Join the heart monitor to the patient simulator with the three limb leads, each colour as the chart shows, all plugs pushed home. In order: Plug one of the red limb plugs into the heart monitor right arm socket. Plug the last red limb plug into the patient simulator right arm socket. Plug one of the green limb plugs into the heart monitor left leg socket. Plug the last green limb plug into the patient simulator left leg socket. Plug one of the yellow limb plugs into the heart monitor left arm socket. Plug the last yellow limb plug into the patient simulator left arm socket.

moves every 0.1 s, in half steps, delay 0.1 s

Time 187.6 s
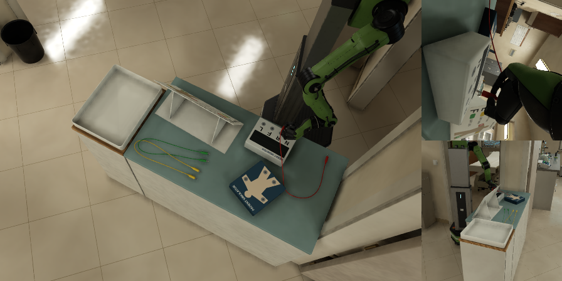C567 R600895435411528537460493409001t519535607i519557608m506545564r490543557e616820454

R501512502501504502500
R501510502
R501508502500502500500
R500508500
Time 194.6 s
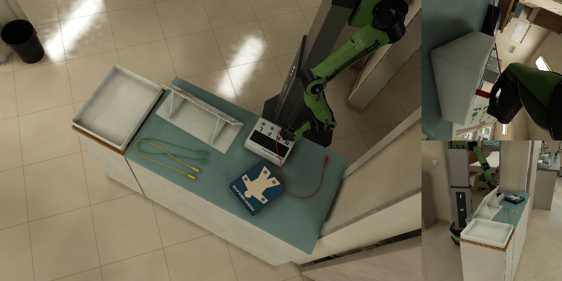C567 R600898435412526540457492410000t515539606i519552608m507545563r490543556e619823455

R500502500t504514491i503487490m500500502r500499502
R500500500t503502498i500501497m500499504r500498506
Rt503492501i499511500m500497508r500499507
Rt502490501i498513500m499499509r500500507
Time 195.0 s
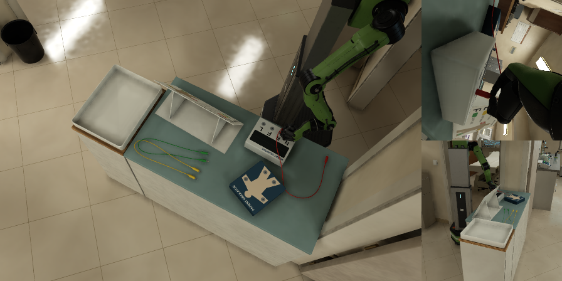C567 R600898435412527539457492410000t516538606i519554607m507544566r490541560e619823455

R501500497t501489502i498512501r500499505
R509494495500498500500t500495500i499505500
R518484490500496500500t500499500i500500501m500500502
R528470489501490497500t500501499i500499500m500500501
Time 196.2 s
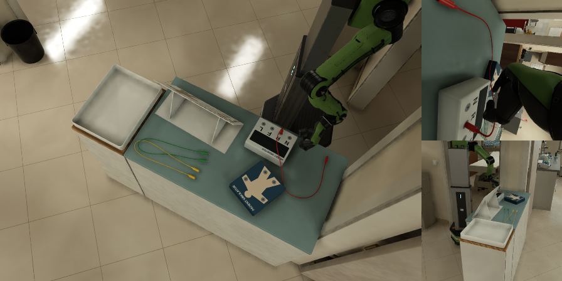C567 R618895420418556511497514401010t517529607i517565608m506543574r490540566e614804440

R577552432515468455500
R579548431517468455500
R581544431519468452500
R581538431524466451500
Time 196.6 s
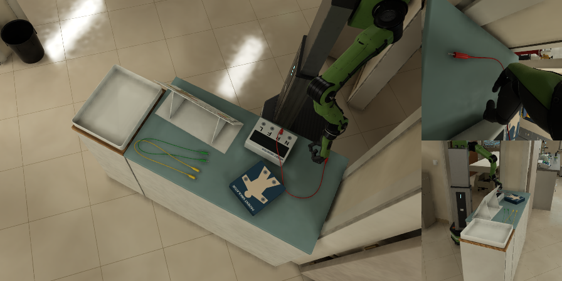C567 R637909405440580501528522407010t517529607i517565608m506543574r490540566e619801431

R577530436530464449500
R565518453535466449500
R549508470537468451500
R532498488541470452500
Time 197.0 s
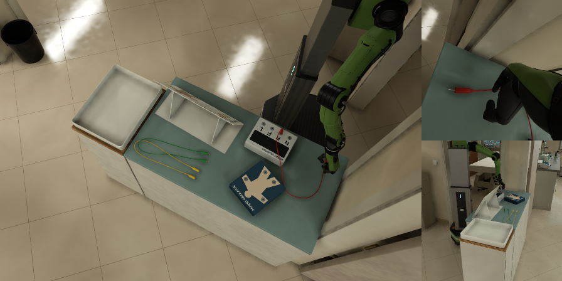C567 R651914395467594508554526420010t517529607i517565608m506543574r490540566e626795422

R518482505541472452500
R503468518541474450500
R495456525536476449500
R492462521526484454500
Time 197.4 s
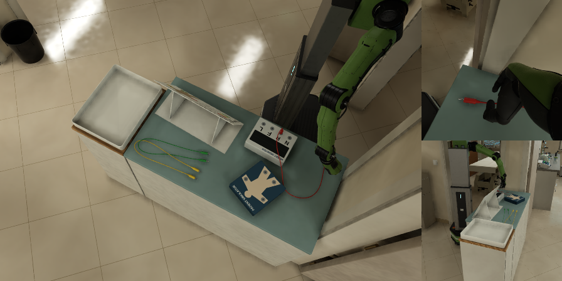C567 R657910396499594535580522444010t517529607i517565608m506543574r490540566e628795420

R494474514514492464500
R497488509506498479500
hold
hold
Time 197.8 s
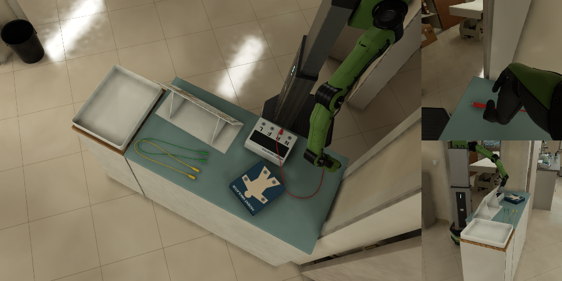C567 R656905399516589544586509450010t517529607i517565608m506543574r490540566e626800424

hold
hold
R506524513494506495500
R512548526489514493500
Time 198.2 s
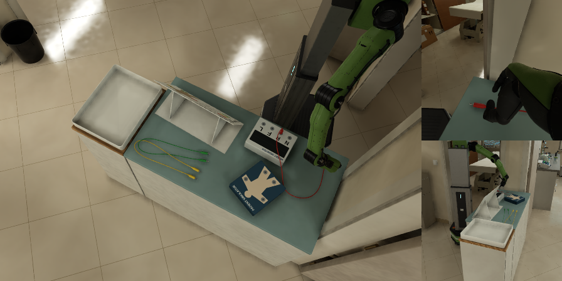C567 R656906399516589544586509450010t517529607i517565608m506543574r490540566e626801425

R516562533487518493500
R517560528488516495500
R512554517486510502500
R504546507484504509500
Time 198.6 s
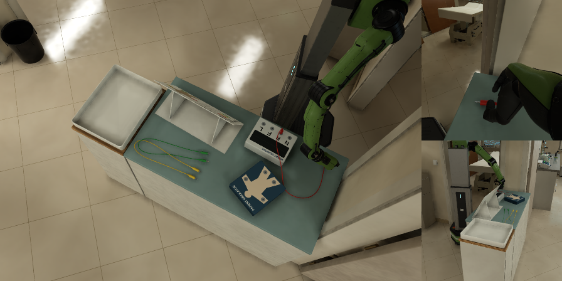C567 R659916404524590535581502441010t517529607i517565608m506543574r490540566e624811433

R500532500485500511500
R500522500490500507500
R500512500493500504500
R500508500
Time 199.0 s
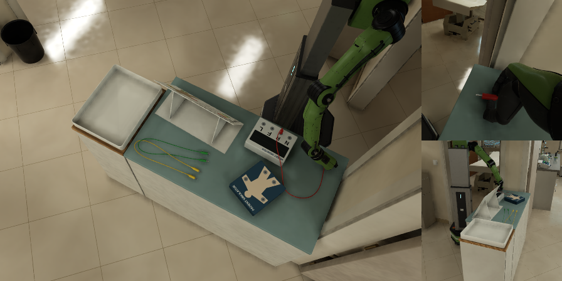C567 R660924404519595526580500440010t517529607i517565608m506543574r490540566e624816437

hold
hold
Rt500503500i501496500
Rt500504500i501495500
hold
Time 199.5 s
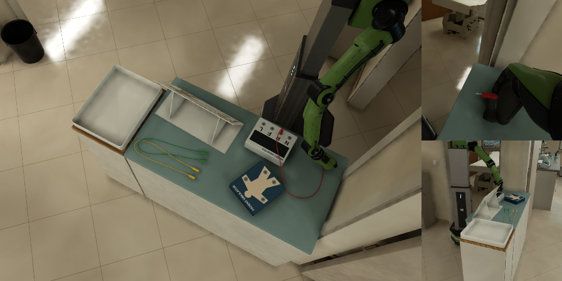C567 R660925404518595524580500440010t518529606i518565608m506543574r490540566e624816438

Ri500495500
Rt499502500i500495500
Rt499502501
Rt500499500i500500501
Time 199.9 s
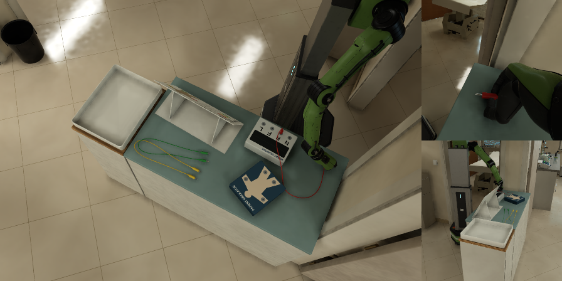C567 R660925404518595524580500440004t518533606i518560607m506543574r490540566e624816438

Rt500501499i500498499m500500499r500500499
Rt500504497i501495497m500500497r500500497
Rt500507497i501494496
Rm500500497r500500497
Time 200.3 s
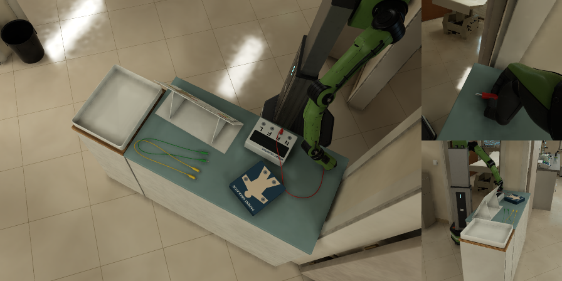C567 R660925404518595524580500440002t518533605i518558607m506543573r490540565e624816438

Ri501494498m500500497r500500497
R500498500t500505499i501495499m500500497
R500490500503498501500t500502500i500497500m500500497r500500497
R500480500505496503500i500498500m500500497r500501497
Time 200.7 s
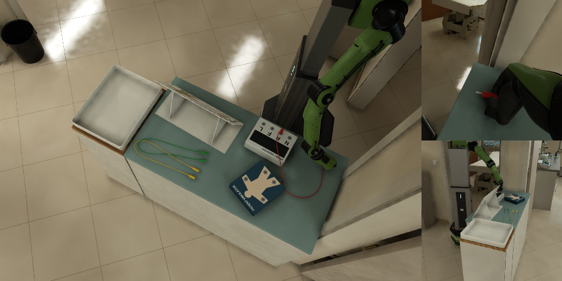C567 R660925404518595524580500440001t518535605i519557607m506543569r490540561e624816438

R502468499509494501500m500500497
R501460497511492503500m500501498r500501499
R501458497510490512500r500501499
R505462496505490524500t500503498i501497498
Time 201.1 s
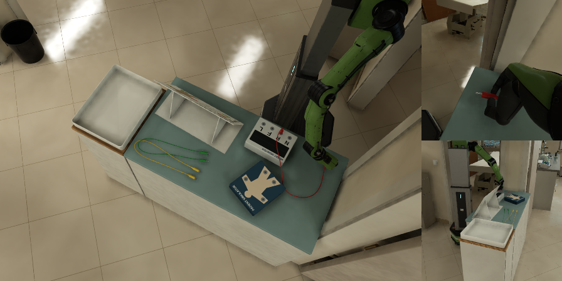C567 R660919404516594530582505443001t518534606i518557608m506544566r490541558e623810433

R511480495493494538500i501496498m500501499r500501499
R513498496477500549500t500505497i501495497r500501499
R513502500466506552500i501494497m500501498
R507492502459510550500t501507497r500501499
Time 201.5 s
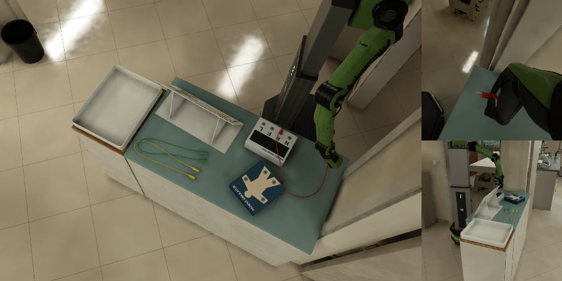C567 R660915403492596526581522445002t518534606i519557608m506545564r490542557e625797423

R497476499457514549500i501494497
R486462496454516548500t501508497i501493497
R476444484452516548500
R470428472453514550500
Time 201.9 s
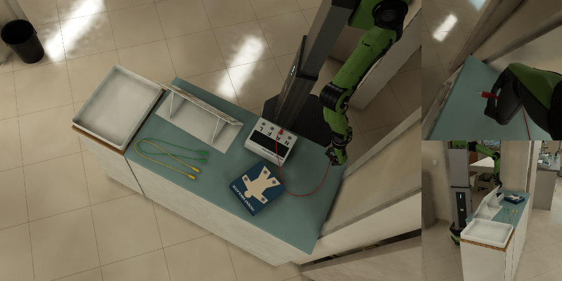C567 R659911402460592500566529431001t518535606i519557607m506545563r490543556e627794420

R463420455452512548500
R458420440454510546500
R452426425459508542500
R449434415461508537500
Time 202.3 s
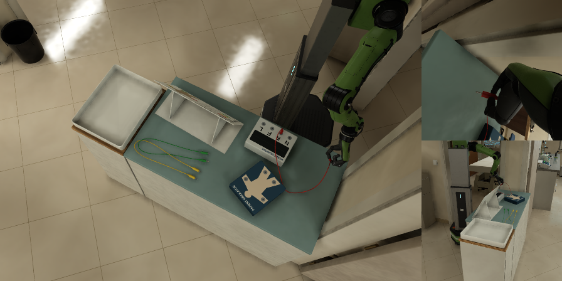C567 R651895393432570478550523417001t518535606i519557608m506545563r490543556e630793418

R446448406465510530500
R444458400470510524500
R441468397474508518500
R438476396478508511500
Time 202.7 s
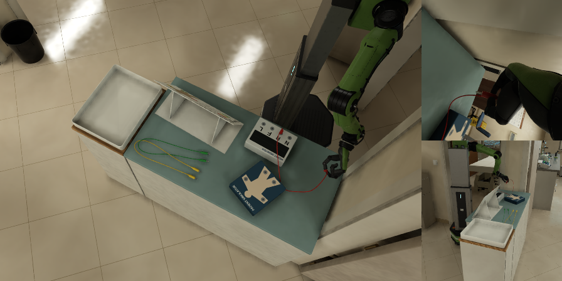C567 R640883374417547469541512409001t518535606i519557608m506545563r490543556e634792415

R436486394484508503500
R432492395488508495500
R431498398491508490500
R427500401495508483500
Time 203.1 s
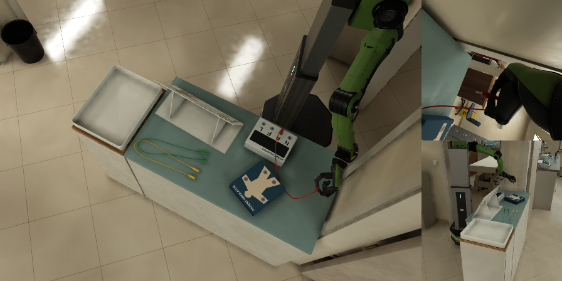C567 R627880353414540469535502406001t518535606i519557608m506545563r490543556e635793414

R437500417497506482500
R449498438498504482500
R472498465
R490496487
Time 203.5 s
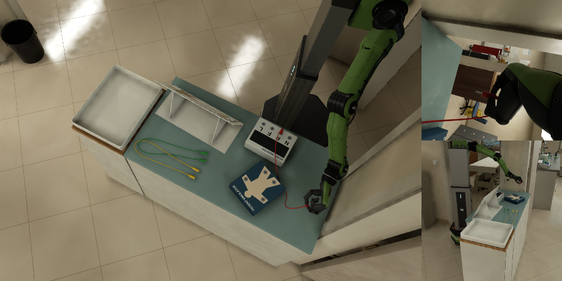C567 R614881336417548472529496404001t518535606i519557608m506545563r490543556e636798416

Rt500507496
Rt500504497i501496498
Rt500503498i501497499
Rm500499501r500499501
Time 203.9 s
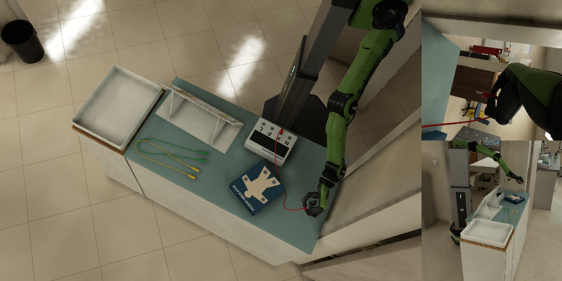C567 R613881334418549472529495405001t518535606i519557608m506545563r490543556e636798416

hold
Rm500499502
hold
B500500493
B500500477
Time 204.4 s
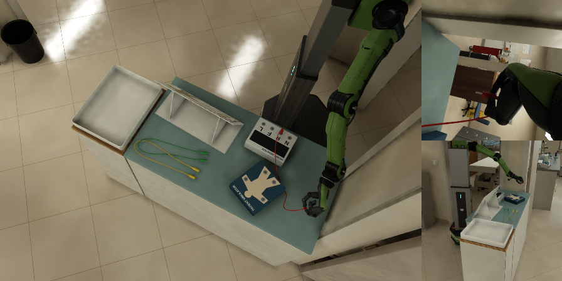C567 R613881334418550472530495405001t518534606i519557608m506544565r490542557e636798416

R496500501 B500500458
R492500502 B500500445
R492500502499500498500 B500500442
B500500447
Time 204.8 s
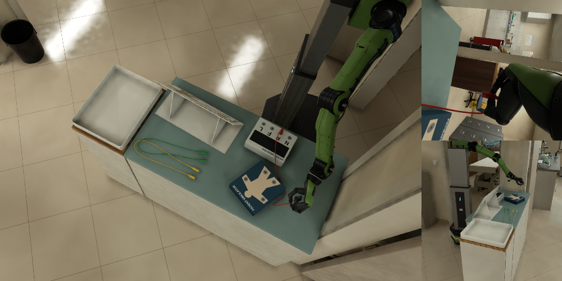C567 R593881341415549481520495402001t518534606i519557608m506544565r490542557e625799420

B500500462
R506498500 B500500483
R508498498
hold
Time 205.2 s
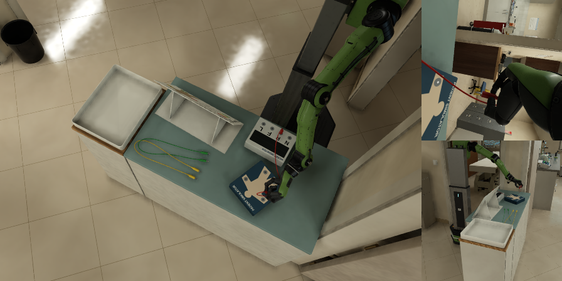C567 R572881352414550490509495400001t518534606i519557608m506544565r490542557e613798426

R502500499
hold
hold
R506472492488506508500
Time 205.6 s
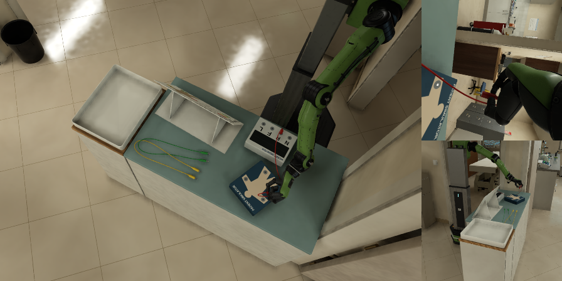C567 R573881351414550490509495401001t518534606i519557608m506544565r490542557e613798426

R515442481475514514500
R523412472462518520500i500496498r500500501
R525396473455522522500t500505498i500495497m500500499
R525404480460518521500t501505498i501494497r500501499
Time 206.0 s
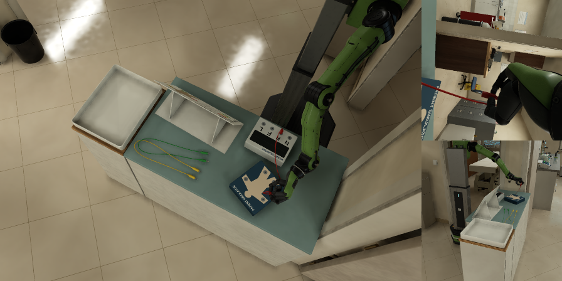C567 R575873349410543490504484401001t518534606i519557608m506544565r490542557e615796423

R519426488469514516500t501506498m500501498
R509458495t501507497i501493497
R502484499495502504500t500505498i500496498
Rt500503498i500497498
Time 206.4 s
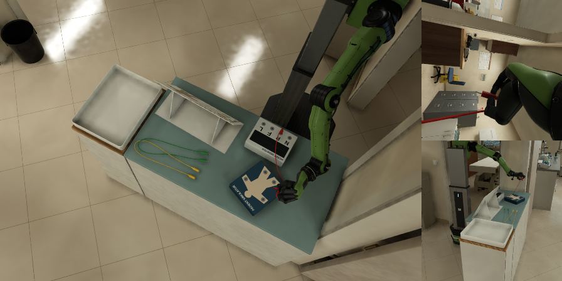C567 R579855344405529491496459409001t519534606i519556608m506545563r490543556e618794419

R501498502m500500501r500499501
hold
R500500500m500499502
R500508500e500510500
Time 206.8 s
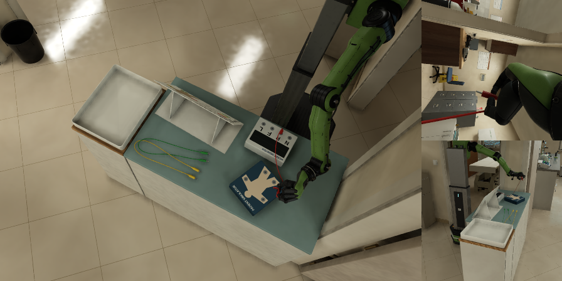C567 R579855344405528491497459409002t519534606i518557608m506545564r490542557e618794419

R501520502e500522500
R501536502e500536500
R500548500e500546500
R499558498e501552502
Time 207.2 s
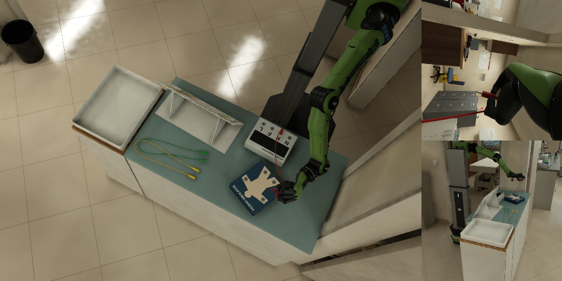C567 R579858345405528491497459409001t519534606i518557608m506544565r490542557e618797419

R499556498e501552502
R500552500e501550502
R500552500e500548500
R500550500e500548500
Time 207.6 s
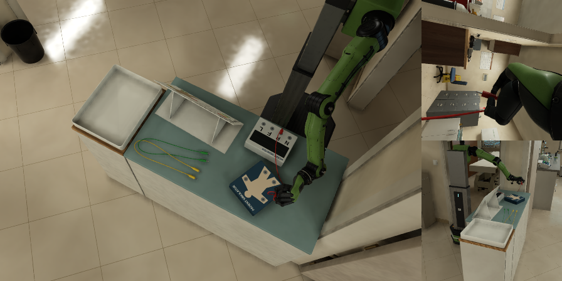C567 R579871345405529491496460409001t519534606i518557608m506544565r490542557e618808420

R500550500e500548500
R501550497e500548500
R501548497e500548500
R501550497e500548500
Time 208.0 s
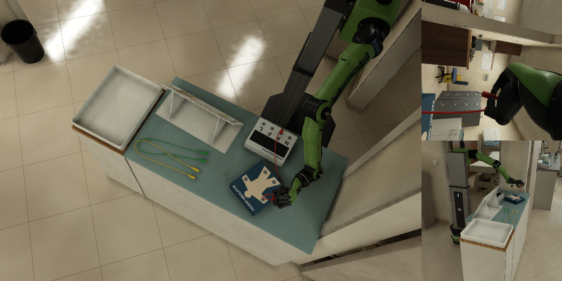C567 R579881345405529491496460409001t519534606i518557608m506544565r490542557e618818420

R500550500e500548500
R500546500e500546500
R500536500e501542497
R502522499e501528497
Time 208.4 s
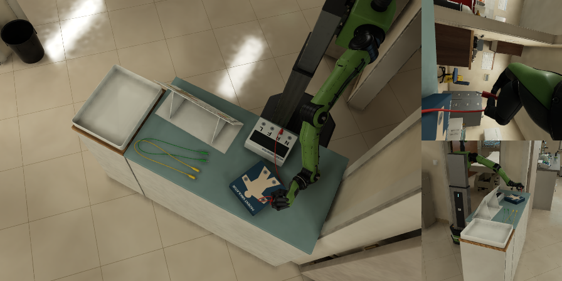C567 R579890345405529491496460409001t519534606i518557608m506544565r490542557e618828420

hold
R501498502
hold
hold
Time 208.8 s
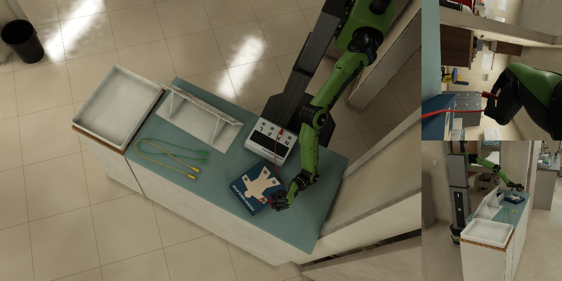C567 R579892344405528491497459409001t519534606i518557608m506544565r490542557e618831419

hold
R488512516514494506500
R477524532529486512500
R472538538536478510500
R478540530536478501500
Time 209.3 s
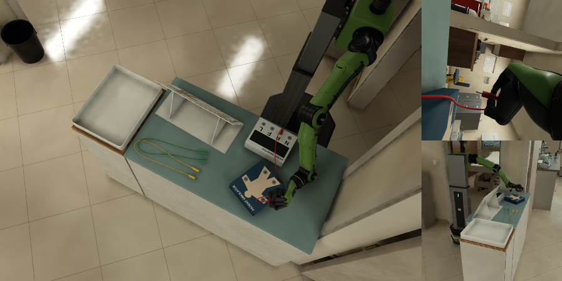C567 R578894346404526490500465406001t519534606i518557608m506544565r490542557e617829420

R489530518525486499500
Ri501496498r500500501
Rt500503499
hold
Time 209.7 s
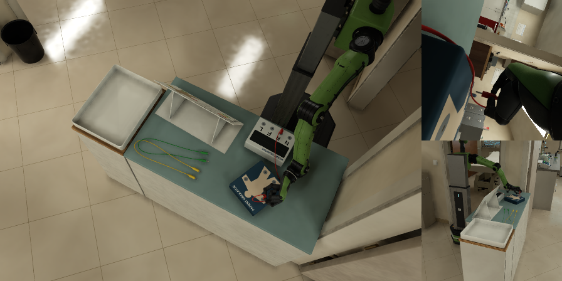C567 R574900351405527483513485402001t519534606i518557608m506544565r490542557e615825420

R498500501
hold
R501502502
R501508502501500497500
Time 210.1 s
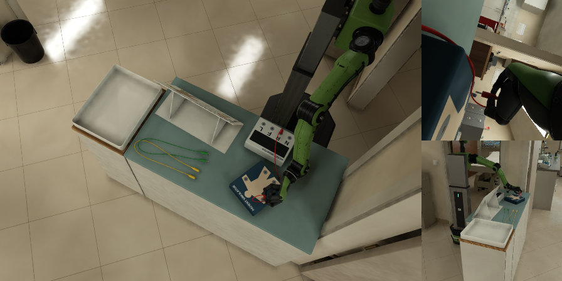C567 R574900351405527484513485402001t519534606i519557608m506544565r490542558e615825421

R501512502503502497500
R499510503502506499500
R501508502500508500500
R500508500500508500500
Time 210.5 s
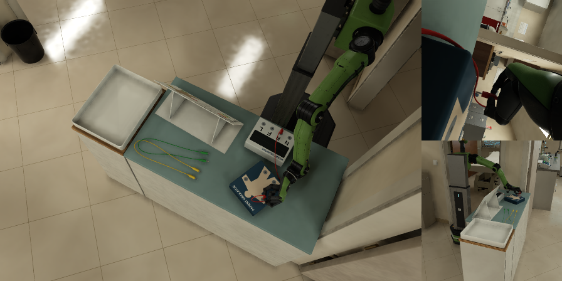C567 R574902352405528486511486402001t519534606i519557608m506544565r490542558e614827422

R502508499500506500500
R500506500500506500500
R501506502500506500500
R500506500500506500500
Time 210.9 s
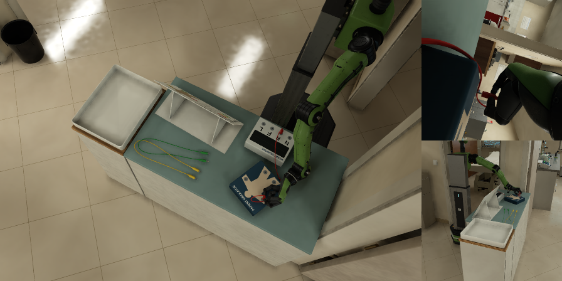C567 R574904352405528491505486401001t519534606i519557608m506544565r490542558e614831423

R500506500
R500504500500502500500t500504498i500495498
Rt501505498i501495498m500501499r500500499
Rt501506497i501494497r500501498
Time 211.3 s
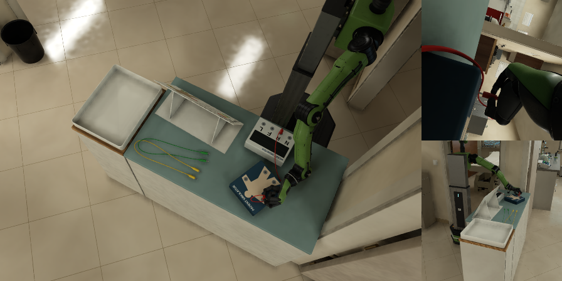C567 R574905352404529494502486401001t517534606i519557608m506544565r490542558e615834424

Rt501507497m500501498
Rt502509496i502491495
hold
R500502500500502500500t502509496
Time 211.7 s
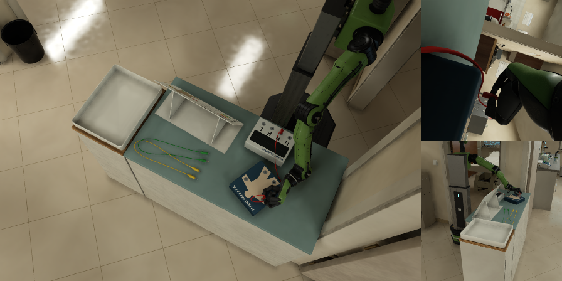C567 R574905352404528494502486401001t517535606i519556608m506545563r490543556e615834424

R500506500500506500500
R500510500500510500500
R500512500500512500500
R500510500500510500500
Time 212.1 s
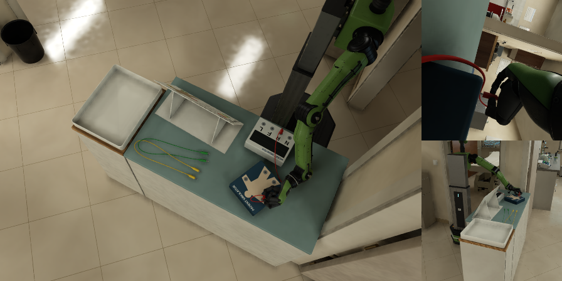C567 R574906352404529499497486401001t517535606i520556608m506545563r490543556e615836424

R500506500500506500500
hold
hold
Rt503507497i500493497
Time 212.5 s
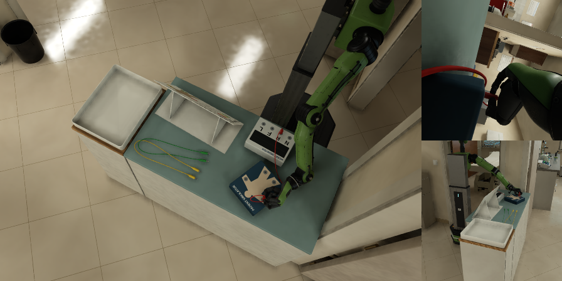C567 R574906352404529502493486401001t516535606i520556608m506545563r490543556e617839424

Rt501502499i500498499
Rt500499500i500501500
R498500501500496500500t500498500i500502500
R498490501501488502500t500497501i500503500
